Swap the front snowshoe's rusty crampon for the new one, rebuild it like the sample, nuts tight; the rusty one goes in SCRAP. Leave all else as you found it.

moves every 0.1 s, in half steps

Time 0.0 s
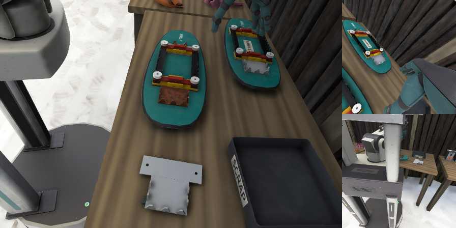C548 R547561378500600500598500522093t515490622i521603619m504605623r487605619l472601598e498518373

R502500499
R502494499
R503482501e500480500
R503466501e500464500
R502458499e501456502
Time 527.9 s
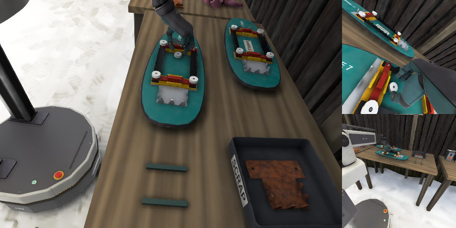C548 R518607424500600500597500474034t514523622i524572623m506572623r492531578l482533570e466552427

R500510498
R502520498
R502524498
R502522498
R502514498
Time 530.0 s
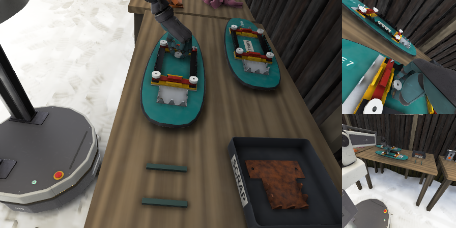C548 R518612424500600500597500474021t515530622i524565623m506565623r492530575l483531566e466557427

R502490498i499495499r500499496l501499496
R500486498r500499496l501499496
R500484498r500499496l501500496
R502488498t501510497r500499496l500500497
Rr500499496l500500498
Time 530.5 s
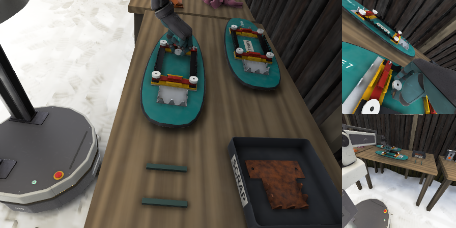C548 R518609424500600500597500474021t515529622i524565623m506565623r492529569l484531559e466554426

Rr500500496l500500498
hold
R502498500
R500486500r500500497
R500470498500498500500
R506462501500478500500
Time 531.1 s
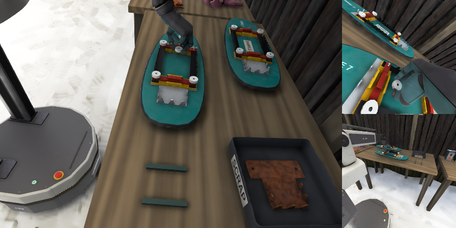C548 R518605424500600500597500475021t515529622i524565623m506565623r492528565l483531557e465551426

R513460506500452500500
R518474509500430500500t501511497m500494498
R520490510500418500500t501512496i499494498m500493497
R522498510502412500500t501514496m500492497
R522500510502410502500
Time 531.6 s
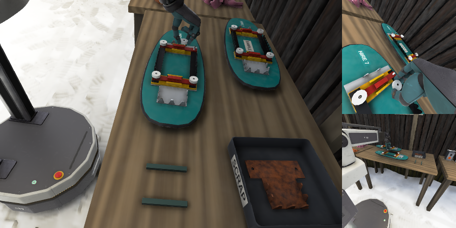C548 R522599427500600499592501539020t515529622i524564623m506564623r492528564l483531556e473546415

R522500510502412502500
R523500512502412500500
R520500510502412500500
R520500510502412502500
R522500510502410502500
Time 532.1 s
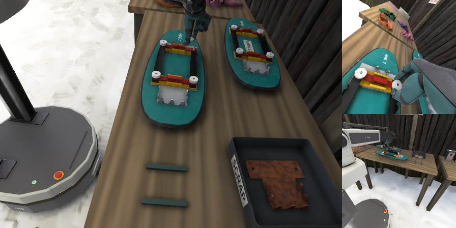C548 R528599430501600499533500594020t515529622i524564622m506564623r492528564l483531556e497546406

R523502512500410502500
R520504510500416502500
R520506510501422504500
R514516507501444504500
R509526502500472502500
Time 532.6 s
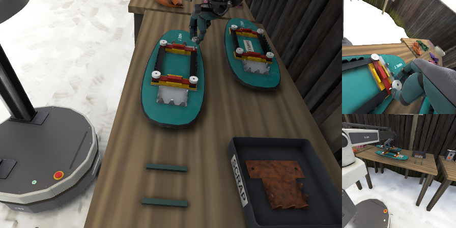C548 R533601433500600500462500592020t515529622i524564622m506564623r492528564l483531556e522548410

R502520500500488500500t501512496i499495499m500493497
Rt501509498i500496500m500494498
hold
Rt500509497
Ri499496499
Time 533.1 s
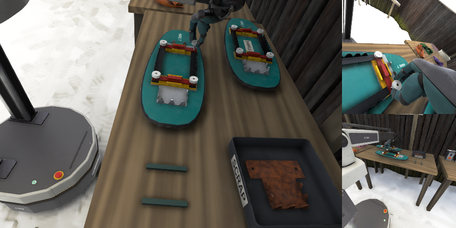C548 R533604433500600500457500590021t515529622i524564623m507564623r492528564l483531556e524550411

R502502500498502502500
R502508500
R500510498
R500508498
R500504498
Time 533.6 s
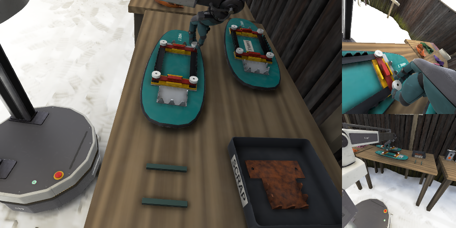C548 R533606433499600500458500591021t515529622i524564623m507564623r492528564l483531556e524552411

hold
hold
R502504498
R500506498
R500506500
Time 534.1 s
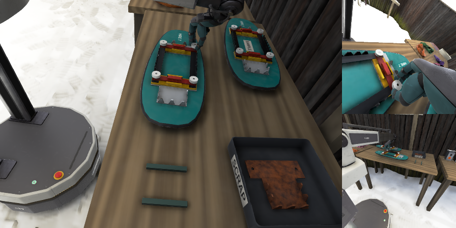C548 R533607433499600500458500591021t515529622i524564623m507564623r492528564l483531556e524553411

R500506500500504500500
R500504498500524500500
R500500498500548498500
R500500500500574498500
R500500500500596500500t503511497i499496499m499493497
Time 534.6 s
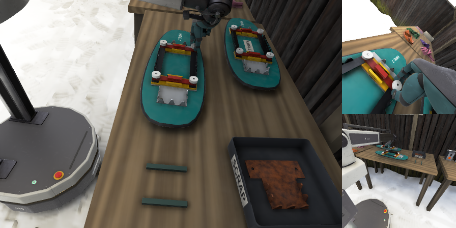C548 R533608434499600499492501600021t514528622i524564623m507564623r492528564l483531556e515553409

R500500500500606500500t503513496i499495499
R500500500500608498500t503515496m499492497
R500500500500606498500
R500500500500606498500
R500500500498608498500m500493497
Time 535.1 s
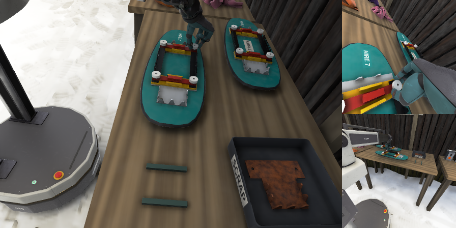C548 R533607434498600500580501560020t515529622i524564623m505564622r492528564l483531556e490553415

R500500500498606498500
R500500500498604498500
R502500500498602498500
R502500500498604498500t502512496i499493498
R502500500496608499500
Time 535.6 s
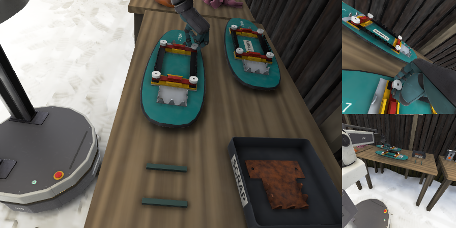C548 R533607434499600502594501466020t515530622i524565623m506565622r492528564l483531556e482553436

R502500500496608501500
R502500500498608500500
R502500498498608500500
R502500498496608503500
R502500498496608503500
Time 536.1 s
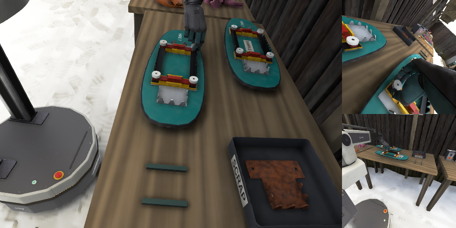C548 R533608433501600501509501400020t515530622i524565623m506564622r492528564l483531556e500553454

R502498498498602502500
R502498500498568502500
hold
hold
R500498498500500502500
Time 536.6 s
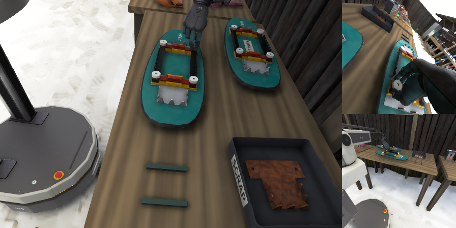C548 R534608433500600500470500405020t515530622i524565623m506564622r492528564l483531556e514554456

Rt502510497i499495499m500493498
Rt501504499i500498500m500498499r500500499
Rt499500500i500501500m500501500r500500501
R500498500t500499500r499500500
R500496500500496500500i500501500m500501500r500500499
R500494498500480500500t500499500r500500499
R502492498500462500500t500497500i500502500m500502500
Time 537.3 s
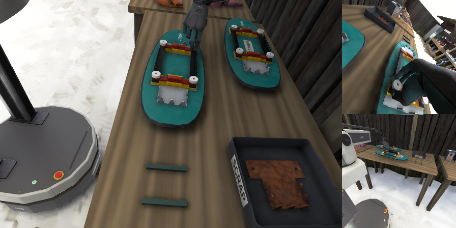C548 R534607434500600500473500404024t515528622i524567623m506567623r492528565l483531557e512553456

R500496498500434500500t500496500i500503500m500504500
R500498500502406500500i500502500
R498500500502394500500r500500502l500500502
R500500498500392500500i499501500r500500505l499500508
R500500498500390500500r499502508l499500506
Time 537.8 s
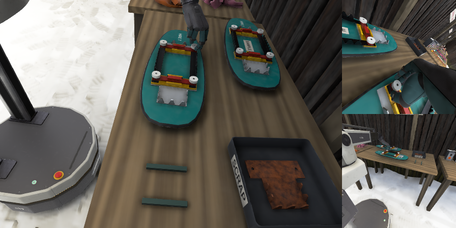C548 R534606434499600500557501418031t515524622i524569623m506571623r493528567l483530559e491552450

R497500496502392498500r499501506l500500506
R497500496504392497500i500501500m501500500l500501506
R499500496502392500500r499502505l500502507
R499498496502394500500
R501498496504396499500l500501502
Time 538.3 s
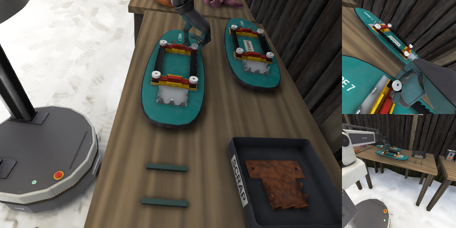C548 R533606434498600499600502506032t515524622i524571623m507571623r491531577l482532569e482552428

R501498496504396499500r500500501l500501502
R502500498504394499500
R502500498504392499500
R502498498504392501500
R501500496502392502500
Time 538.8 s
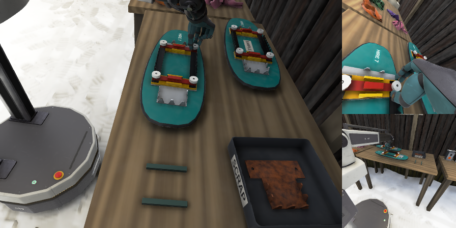C548 R533606434500600499548501588032t515524622i524571623m507571623r491531579l482532570e498552410

R501502496502390502500
R502504498503390504500
R504506497501394504500
R502504498501428504500
hold
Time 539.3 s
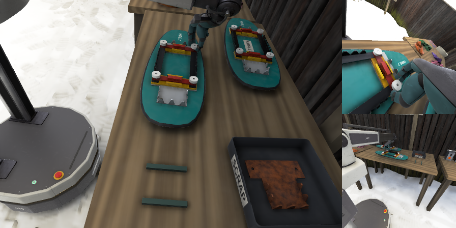C548 R533608434500600500459500591032t515524622i524571623m507571623r491531579l482532570e523554411

R500500498500496502500
hold
Rt500501500i500499500m500499500
Rt500505500i500496500m500495500
Ri500495500
Rt500505500i500495500m500495500
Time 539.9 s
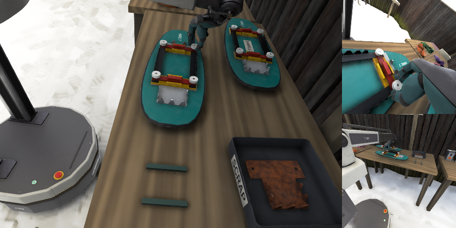C548 R533608434500600500458500591025t515527622i524568623m507567623r491531579l482532570e524554411

Rt500499500i500495500m500495500
Rt500499500i500495500m500495500
Rt500502500i500498500m500499500
Rt501509498i499498500m499498499r500500498l501500500
Rt502515496i499496499m499495498r500499496l501499497
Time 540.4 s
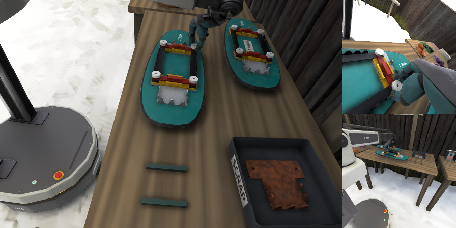C548 R533608434500600500458500591022t515527623i524564623m506564623r491531578l482532570e524554412

Rt502515495i499495499m500493497l502499496
Rt501511497m500495498r500499496
R500498498500520500500r500499496l502500496
R500498498500546500500r500499496l501499496
R500500498500572500500r500499496l501499496
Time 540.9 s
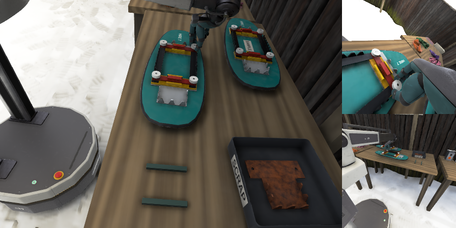C548 R533608433499600500474500596021t514529622i524564623m506564623r491530573l483531564e520554409

R500500498500594500500t502512496m500494497r500499496l501499496
R500500498500604500500t503513496i499493498m500493497r500499496l501500496
R500500500500606498500t503515495r500499496
R500500500500608498500r500499496
R500498500500608498500r500500496l500501498
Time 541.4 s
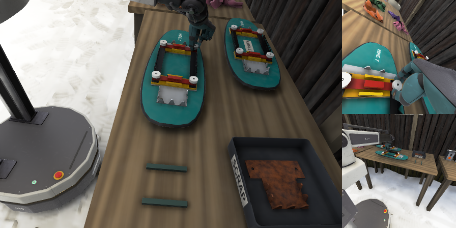C548 R533608434498600500555501583020t514529622i524564623m506564623r492528568l484530559e495553411

R500498500498608498500r500500496
R500500500498608498500
R500500502498604498500
R500498502498602498500t503513496i499492498m499492497r500501497
R500498500498604498500
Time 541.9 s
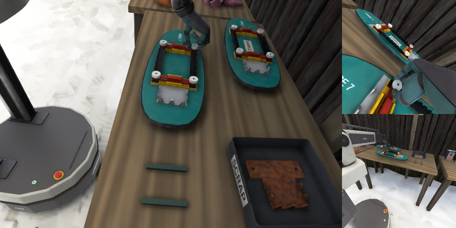C548 R533608434499600501599502488020t513530622i524564623m506565623r492528565l483531556e481553431

R502498500498606498500
R502498500498608498500
R502498500496608501500
R502498500496608501500
R502498500498608500500
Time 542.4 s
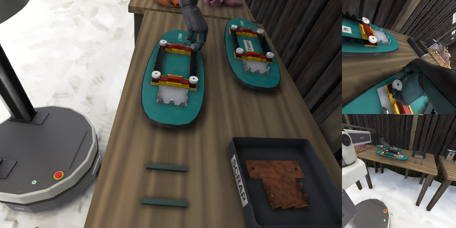C548 R533608434500600501543501410020t514530622i524564623m506564623r492529564l483531556e494554451

R502498498498608502500
R502498498498606502500
R502498500498574502500
R502498500498532502500
hold
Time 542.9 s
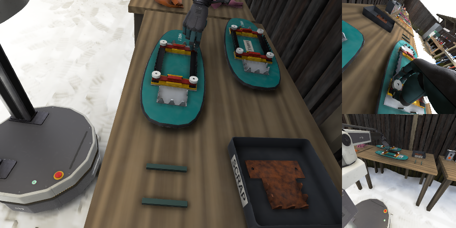C548 R533608433500600500471500404020t514530622i524564623m506564623r492529564l483531556e514554456

hold
Rt503509497i499494499m500495498r500500499
R502498500500498500500t501502500i500499500m500499500r500500499
R502496498t500499500i500501500m500501500r499500500l500500499
R500494498500496500500r500500499l500500499
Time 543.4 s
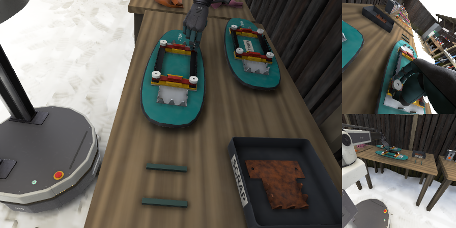C548 R534608433500600500470500405022t514529622i525566623m506566623r492529564l483531556e514554456

R500492498500480502500t500499500r500500499l500500501
R500494500500458502500t500499500i500501500m500501500r501500500l500500501
R500496500502430500500t500496500i500504500m500504500r500500501
R500498498502406500500i500505500m500505500
R500500498500394500500i500503500m500504499
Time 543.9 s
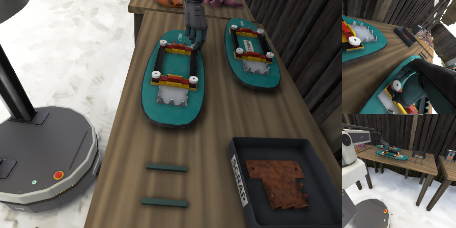C548 R534607434499600500522501402030t514525622i525570623m506570623r492529565l483531556e501552454

R500500498502392498500t501499500m500501500r500500503l500499505
R498500498502392498500i499500500r500499506l500500509
R498500498502392498500r499502509l500501510
R500500498502392500500m501500500l500501506
R499498496502394500500r499502505l499501504
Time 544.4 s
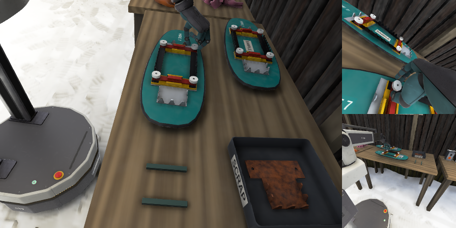C548 R533607434498600499595501469032t515524622i524571623m506571623r492530574l482532566e482552437

R499498496504396499500r500501503
R501500496504396499500l500501502
R501500496504394499500r500501502l501501504
R501498496504392499500
R502498498504392501500l500500502
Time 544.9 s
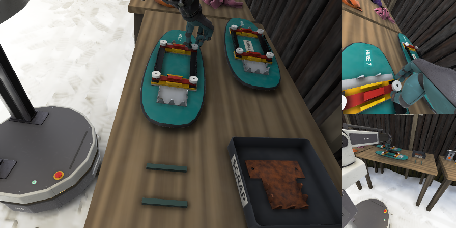C548 R533606434500600498571501571032t515524622i524571623m507571623r491532579l482533570e489552415

R502500498504392501500
R502500498502392502500
R501500496503392504500
R501504496503392504500
R504506497501396504500
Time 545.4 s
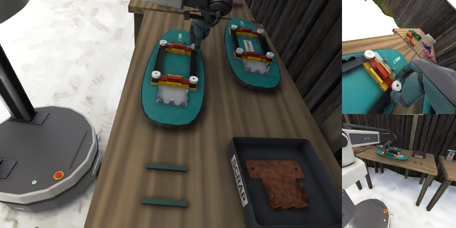C548 R533607434501600499486501599032t515524622i524571623m507571623r491532579l482532570e515553409

R502504498501432504500
hold
R500500498500496502500
hold
R502500498500500502500t500502500i500499500m500498500
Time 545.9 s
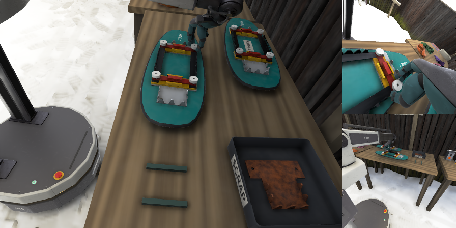C548 R533608434500600500457500590032t515524622i524571623m507571623r491532579l482532570e524554412

Rt500505500i500495500m500495500
Rm500495500
Rt500505500i500495500m500495500
Rt501500500i500495500m500495500
Ri500495500m500499500
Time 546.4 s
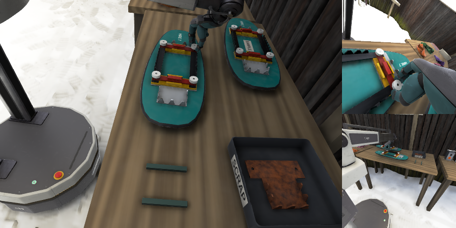C548 R533608434499600500457500590023t515527622i524565623m507565623r491532579l482532570e524554411

Rt501504499i500498500m500498499
R500500498t501511497i499497499m499496498r500499497l501500499
Rt501513496i499496499m499495498r500499496l501499496
Rr500499496l502499496
R500498500500502500500r500499496l502499496
R500498500500522500500i499495499m500495498r500499496l501499496
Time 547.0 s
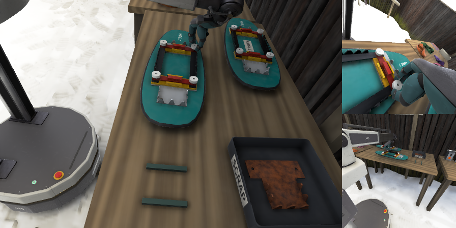C548 R533608433499600500458500591021t514529622i524564623m506564623r491531575l483531566e524554411

R500498498500548500500r500499496l501499496
R500500498500576500500t502512497i499494499m500495498r500499496l501499496
R500500500500596500500t502513497m500494498r500499496l501500496
R498498500500606498500t502514496i499493498m500493498r500499496
R498500500500606498500t502516495r500499496
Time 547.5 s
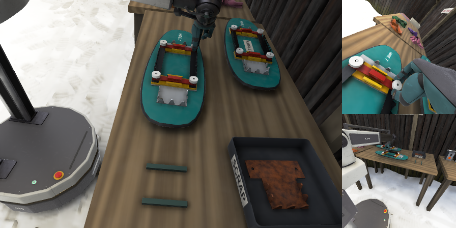C548 R533608434499600500530501595020t514529622i524564623m506564623r492529569l484530559e505554408

R500500500500606498500r500499496l500500498
R500500500498608498500t503515495r500500496
R500500500498608498500r500500496l500501499
R500500500500606498500
R500500502498604498500
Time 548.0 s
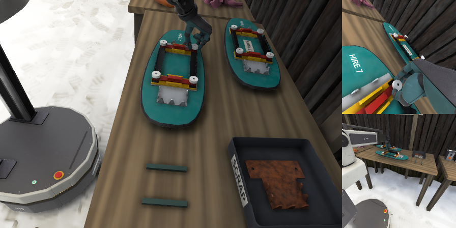C548 R533608434498600501597501525020t514529622i524564623m506565623r492528565l483531556e483553422

R500500502498604498500
R502500500498604498500
R502500500498606500500
R502498500496608501500
R502498500496608501500
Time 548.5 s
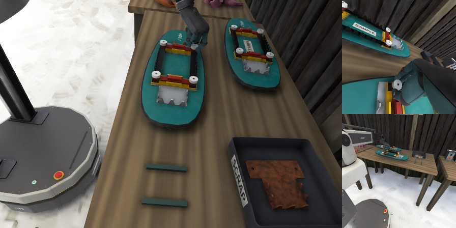C548 R533608434499600502580502440020t514530622i524565623m506565623r492528565l483531556e486553445

R504500497498608500500
R502500498498608500500
R502498498498608502500
R502498498498604502500
R502498498498570502500
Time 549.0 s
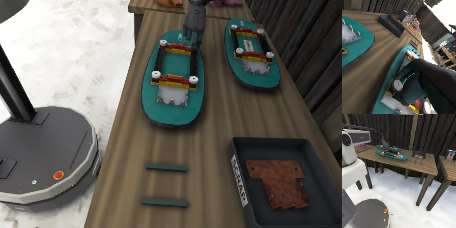C548 R533608434501600501491501400020t514530622i524564623m506565623r492528565l483531556e510554456

R502498500498528502500
hold
Rt504514496i499492499m500492497r500501498
Rt503512497i499493499m500493497r500500498
Rt501505499i499497499m500497499r500500499
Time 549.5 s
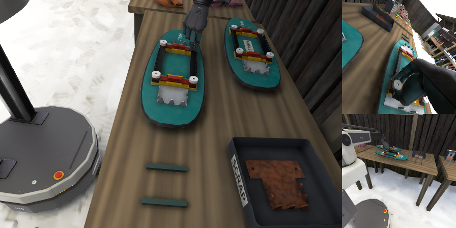C548 R533608434500600500470500405020t514530622i524565623m506565623r492529565l483531556e514554456

Rt499500500i500500499m499500500r500500501l500500501
R500498498500498500500t500499500i500501500m500501500l500500501
R500496498500496500500m500501500l501500500
R500494498500484500500t500499499i500501499r500500499l500500499
R500492498500464500500t500498499i500503499m500502499
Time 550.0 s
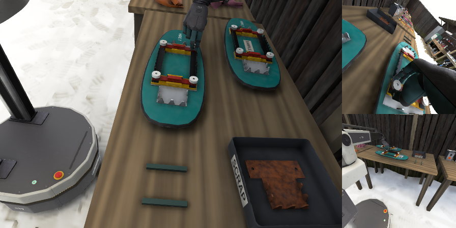C548 R534607434500600500475500403024t514528622i524566623m506567624r492529566l483531556e513553456

R500494498500436500500t500496500i500505499m500504500
R500498500502410500500t500497500i500504499l500500501
R500500500502396500500i500502500m500503500r500500502l500500502
R500500498500392500500t501499500r500500505l500500508
R498500498500390500500r499502509l500500510
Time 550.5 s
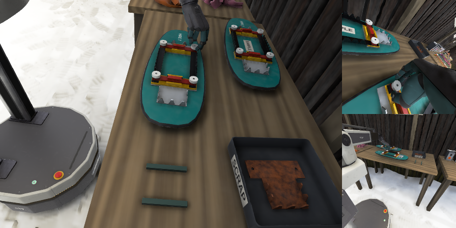C548 R533607434498600500564501423032t514524622i524571623m506571623r492529569l483531560e492552450

R497500496502390500500l500500505
R499500496504392497500r499502506l500500505
R499500496504394497500r500501503l500500504
R499500496502394500500r500501503l499501506
R501498496502396500500
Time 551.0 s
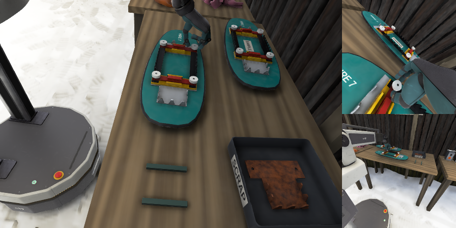C548 R533607434498600499600502504032t515524622i524571623m506572623r491531577l482531568e482552428

R501498496504396499500l500501502
R501498496504394499500l500501501
R502498498504392499500
R502500498504390501500
R501500496505390503500
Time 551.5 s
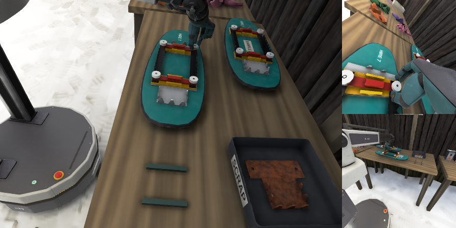C548 R533607434500600499540501592032t515524622i524571623m506572623r491532578l482532570e498552410

R501500496503390504500
R501504496502392502500
R502508498502394502500
R504504497501426504500
R502500498501468504500
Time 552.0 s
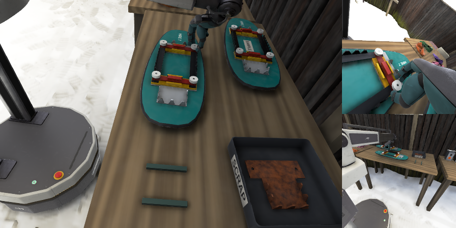C548 R533608434500600500458500591032t515524622i524571623m506572623r491532578l482532570e523554411

R500500498
hold
Rm500499500
Rt500504500i500497500m500495500
Ri500496500
Rt500504500i500496500m500495500
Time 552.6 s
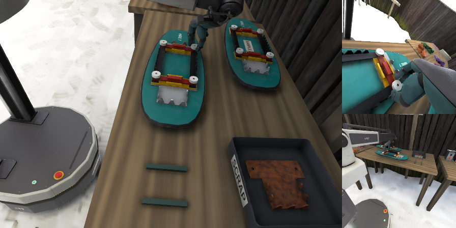C548 R533608434499600500457500590027t515526622i524568623m506568623r491532578l482532570e524554411

Rt500499500i500496500m500495500
Ri500496500m500495500
Ri500496500m500499500
Ri500496499
Ri500495499
Rt501505499i499498500m500496499
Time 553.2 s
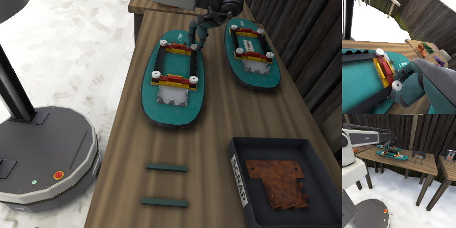C548 R533608434499600500457500590024t515525622i524563623m506565623r491532578l482532570e524554411

Rt501510498i499496500m500493498r500499496l501499497
Rt501513497i498494499m500492497l502499496
R502500498500502500500t501509498i499495499m500494498r500499496
R502500498500520500500r500499496l502500496
R502500498500544500500r500499496l502500496
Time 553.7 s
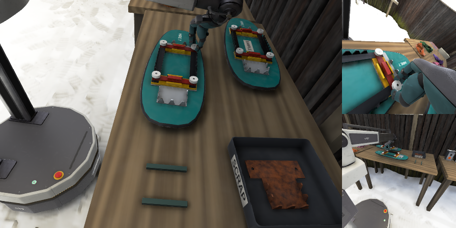C548 R533608434499600500463500593021t515527622i524562623m506564623r491530574l483531565e523554411

R500500498498570500500t501510497i499494499m499493497r500499496l501499496
R500500498498594500500t501512497m499492497r500499496l501499496
R500500498500604498500t501513496i499493498r500499496l500499496
R500500498500606498500m500492497r500499496
R500500498500606498500r500499496l500501498
